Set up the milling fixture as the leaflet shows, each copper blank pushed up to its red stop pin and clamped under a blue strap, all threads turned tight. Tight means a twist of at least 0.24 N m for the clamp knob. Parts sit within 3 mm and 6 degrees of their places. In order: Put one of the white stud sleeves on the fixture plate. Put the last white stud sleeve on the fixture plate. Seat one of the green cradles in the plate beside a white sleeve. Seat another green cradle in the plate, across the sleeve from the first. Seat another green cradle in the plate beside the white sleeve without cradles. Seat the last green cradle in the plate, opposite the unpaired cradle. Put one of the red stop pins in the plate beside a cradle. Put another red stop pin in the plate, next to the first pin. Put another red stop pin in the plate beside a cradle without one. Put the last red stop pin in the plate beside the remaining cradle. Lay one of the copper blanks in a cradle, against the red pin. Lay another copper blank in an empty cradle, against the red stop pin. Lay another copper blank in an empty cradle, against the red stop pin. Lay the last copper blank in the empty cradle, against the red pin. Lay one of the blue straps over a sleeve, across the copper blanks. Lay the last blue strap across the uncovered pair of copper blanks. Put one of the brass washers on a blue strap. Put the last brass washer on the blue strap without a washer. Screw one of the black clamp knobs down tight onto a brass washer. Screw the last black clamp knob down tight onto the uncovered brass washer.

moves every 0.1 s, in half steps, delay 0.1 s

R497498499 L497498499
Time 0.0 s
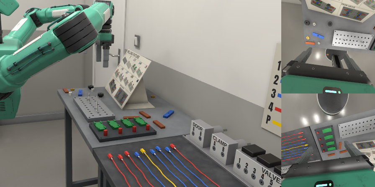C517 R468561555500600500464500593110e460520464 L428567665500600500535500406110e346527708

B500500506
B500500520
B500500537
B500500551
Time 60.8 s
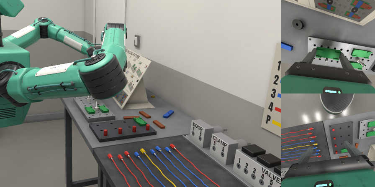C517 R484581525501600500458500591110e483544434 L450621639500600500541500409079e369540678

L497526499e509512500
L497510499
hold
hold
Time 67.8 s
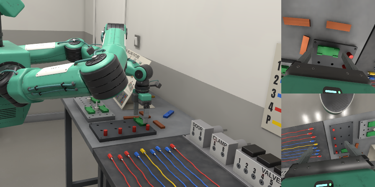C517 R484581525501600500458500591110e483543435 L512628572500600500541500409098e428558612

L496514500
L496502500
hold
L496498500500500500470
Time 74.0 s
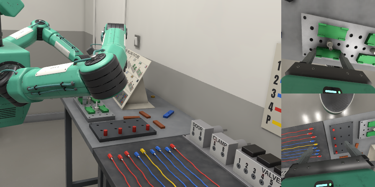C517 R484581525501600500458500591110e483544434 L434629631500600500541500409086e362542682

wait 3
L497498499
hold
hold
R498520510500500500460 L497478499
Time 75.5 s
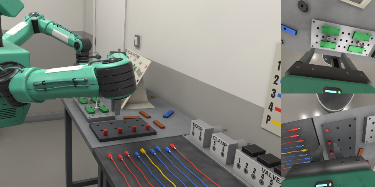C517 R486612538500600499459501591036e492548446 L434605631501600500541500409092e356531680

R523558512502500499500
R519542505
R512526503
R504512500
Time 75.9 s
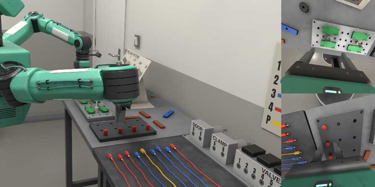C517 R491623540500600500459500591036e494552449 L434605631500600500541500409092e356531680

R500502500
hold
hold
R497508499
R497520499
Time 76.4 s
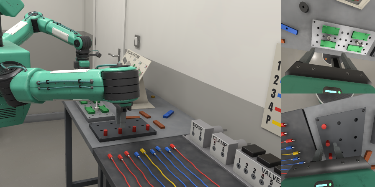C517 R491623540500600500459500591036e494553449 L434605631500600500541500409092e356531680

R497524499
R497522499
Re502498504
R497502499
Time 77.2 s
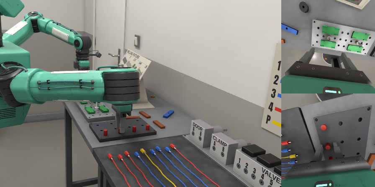C517 R491629540500600500459500591030e494553449 L434605631500600500541500409092e356531680

hold
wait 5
R499498498
hold
hold
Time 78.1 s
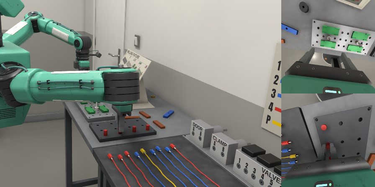C517 R491629540500600500459500591014e494554449 L434605631500600500541500409092e356531680

hold
R496472502
R495446502
R492428512
R487424530e505462531
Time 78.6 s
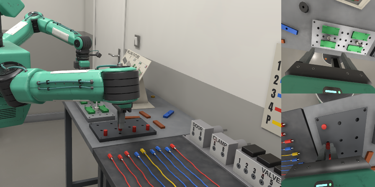C517 R491621540500600500459500591014e494551449 L434605631500600500541500409092e356531680

R477438556e515456559
R468458577e521460583
R465478590e523468597
R462492593e521478602
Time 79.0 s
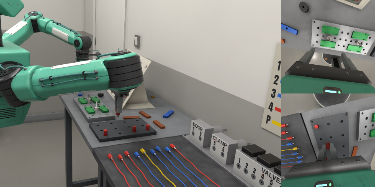C517 R486609554500600499459501591014e497542465 L434605631500600500541500409092e356531680

R459498592e515482605
R461500591e509484605
R463500590e504488603
R463502590e500494600
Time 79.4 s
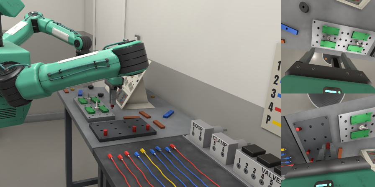C517 R478609574500600499459501591014e499538488 L434605631500600500541500409092e356531680

R466514582503500501500e496500591
R472528565e496510576
R485540535
R495546509
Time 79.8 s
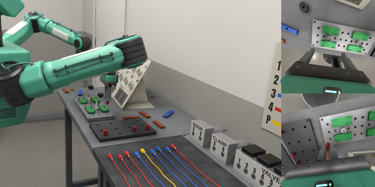C517 R471614591500600500459500591014e498539505 L434605632500600500541500409092e356531680

R499540498
R498526496
R499512498
R499502498
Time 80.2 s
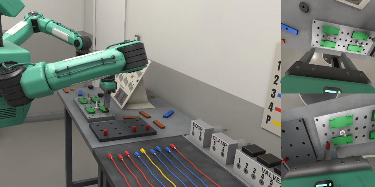C517 R471622591500600500459500591014e499543506 L434605631500600500541500409092e356531680

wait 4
R499498498
R501498497
hold
hold
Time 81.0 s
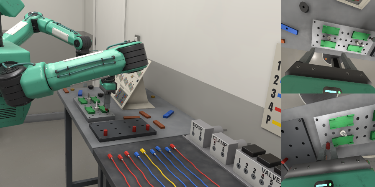C517 R471622591500600500459500591014e499543505 L434605631500600500541500409092e356531680

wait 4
R499500498
R498504496
R500508496
R501508497
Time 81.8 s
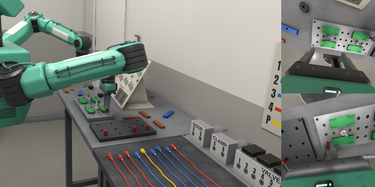C517 R471623590500600500459500591014e499543505 L434605631500600500541500409092e356531680

R501508497
R499508498
R499508498
R499508498
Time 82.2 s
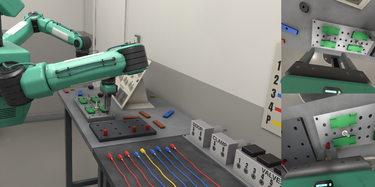C517 R472625590500600500459500591014e500545506 L434605631500600500541500409092e356531680

R499508498
R499508498
R499506498
hold
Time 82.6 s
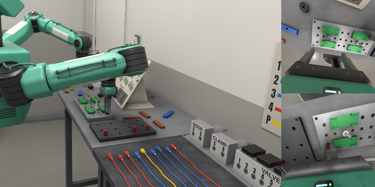C517 R472627590500600500459500591014e500546506 L434605631500600500541500409092e356531680

hold
R499498498500500500512
hold
hold
hold
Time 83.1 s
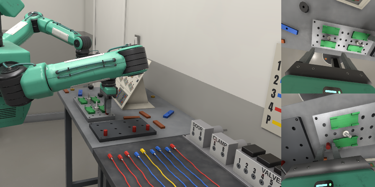C517 R472627590500600500459500591026e500546506 L434605631500600500541500409092e356531680

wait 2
R498470496
R502442490
R514432472e495466463
R529438450500500500510
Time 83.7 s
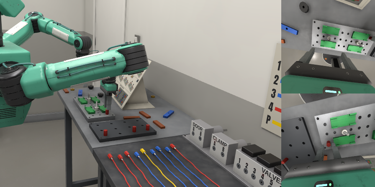C517 R473619589500600500459500591026e499541501 L434605631500600500541500409092e356531680

R541458430
R549482417
R552494414e499510409
R552496414e493508409
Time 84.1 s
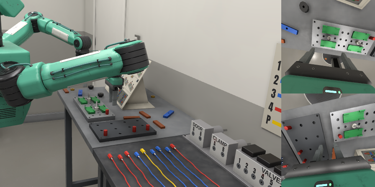C517 R482612574500600501459499591036e500541481 L434605631500600500541500409092e356531680

R550498415
R552500414
R553504416
R554514424
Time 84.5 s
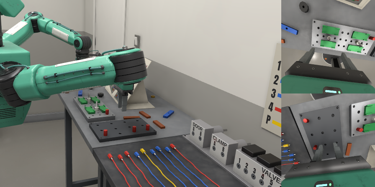C517 R494612555499600501459499591036e497546460 L434605631500600500541500409092e356531680

R548532451e492522462
R539546479
R527542497
R517532504499500498500
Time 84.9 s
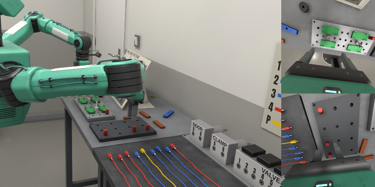C517 R504620546499600500459499591036e496550455 L434605631500600500541500409092e356531680

R506514504
hold
hold
R497498499
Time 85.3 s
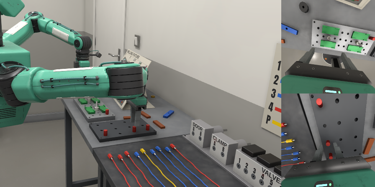C517 R506623546500600500459500591036e496551455 L434605631500600500541500409092e356531680

hold
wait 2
R496498502
hold
hold
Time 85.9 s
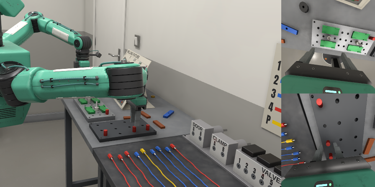C517 R506623546500600500459500591036e496551455 L434605631500600500541500409092e356531680

hold
R497508499
R496520500
R496524500
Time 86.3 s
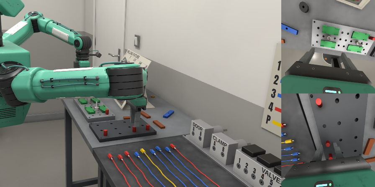C517 R506625546500600500459500591036e497551455 L434605631500600500541500409092e356531680

R497520499
R497512499
hold
hold
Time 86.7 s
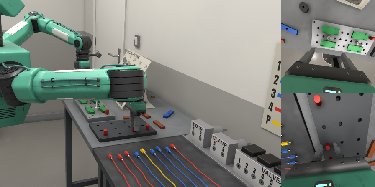C517 R505629546500600500459500591036e497553456 L434605631500600500541500409092e356531680

R497496499500500500471
hold
hold
hold
hold
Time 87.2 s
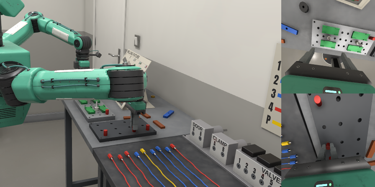C517 R505628546500600500459500591014e497553456 L434605631500600500541500409092e356531680

hold
R498470501
R495440502e495474504
R480422513
R463420525
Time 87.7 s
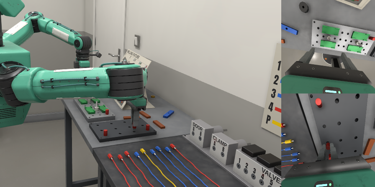C517 R505622547500600500459500591014e496551455 L434605631500600500541500409092e356531680

R441440541
R422466556e510466563
R414486564e512470573
R412496564500500500500e511476580
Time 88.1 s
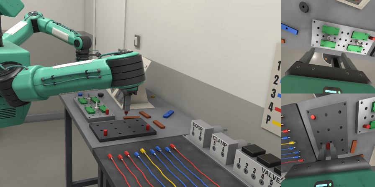C517 R494610555500600500459500591014e497543463 L434605631500600500541500409092e356531680

R410500563e509478586
R410498563e506478589
R412498563e501482593
R413502560e496484596
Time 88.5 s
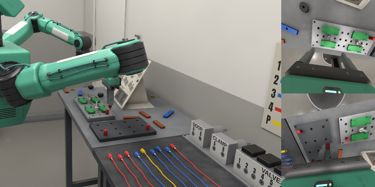C517 R474609569501600500459501591014e499537482 L434604631500600500541500409092e356531680

R418514558e494490592
R430528550
R458544529
R486552508
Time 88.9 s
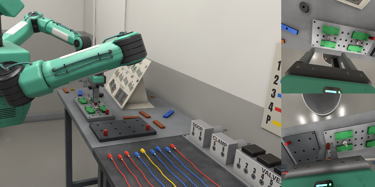C517 R456614583501600499459501591014e497536504 L434605632500600500541500409092e356531680

R498544496
R500530496
hold
R499502498
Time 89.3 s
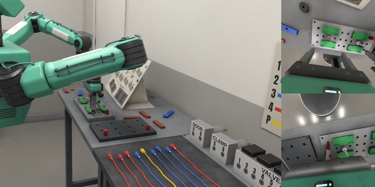C517 R455622583500600500459500591014e498540506 L434605631500600500541500409092e356531680

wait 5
R499498498
hold
hold
R499502498
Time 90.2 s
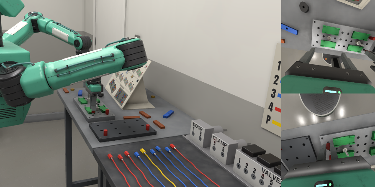C517 R456623583500600500459500591014e498540506 L434605631500600500541500409092e356531680

R499506498
R499508498
R499508498
R499508498
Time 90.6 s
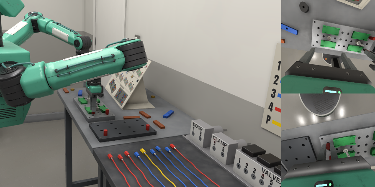C517 R456625583500600500459500591014e499541506 L434605631500600500541500409092e356531680

R499508498
R499510498
R499510498
R499506498
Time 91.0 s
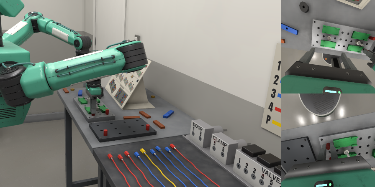C517 R456627583500600500459500591014e499543507 L434605631500600500541500409092e356531680

hold
hold
R499500498500500500512
hold
hold
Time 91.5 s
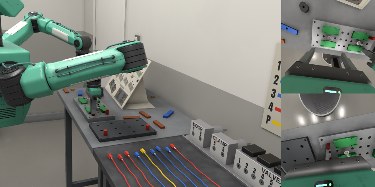C517 R456627583500600500459500591026e499543507 L434605631500600500541500409092e356531680

hold
hold
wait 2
R500470496e495480493 L499468498
R501442488 L497434499
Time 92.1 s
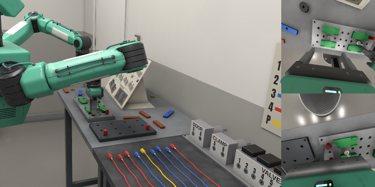C517 R456627583500600500459500591026e499543507 L434604631500600500541500409092e356531680

R505430467 L488410499
R513438444500500500510 L478406499e470468491
R520458421 L451420502e448474496
R525480408 L424442507e427490508
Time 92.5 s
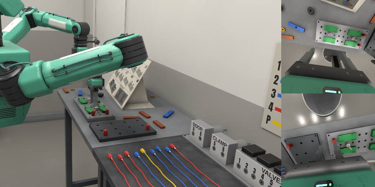C517 R459612572500600500459500591036e498536491 L428584632501600500541500409092e347523678

R527494403 L406468510e414506513
R527498403 L404488509
R526500404e484524389 L418498507499498503500
R527502403e476526386 L440500507
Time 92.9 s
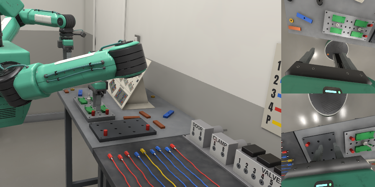C517 R465611551500600501459499591036e496540465 L409579634501600500541500409092e328526681

R532506403e470536387 L467502504
R533514411
R535532441
R534550472
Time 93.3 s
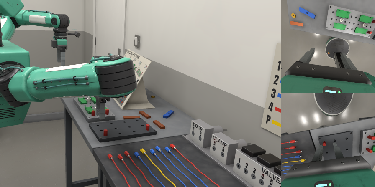C517 R472615533500600501459499591036e490549443 L405580634500600500542500409092e324528681

R525546493 L498500501
R516532502
R507516501
hold
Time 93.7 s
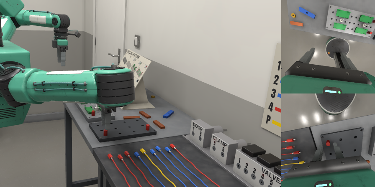C517 R476623533500600500459500591036e491553442 L405580635500600500542500409092e325527681

hold
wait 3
R498498501
R496498502
hold
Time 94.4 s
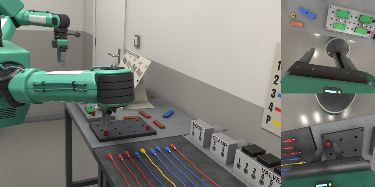C517 R476623533500600500459500591036e491553443 L405580634500600500542500409092e325527681

hold
hold
R497508499
R496520500
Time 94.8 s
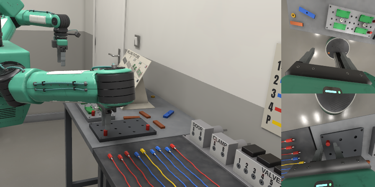C517 R476623533500600500459500591036e491553443 L405580634500600500542500409092e325527681

R496524500
R497520499e503500507
R497512499
R497502499
